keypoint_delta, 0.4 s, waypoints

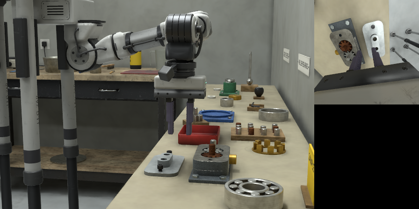R 51 215 1011, 0 100 0, -98 0 19, 30. Base. Camera 1167, 0 16 99, 100 0 0

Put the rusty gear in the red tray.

R568499472504501500495501502 B500500500
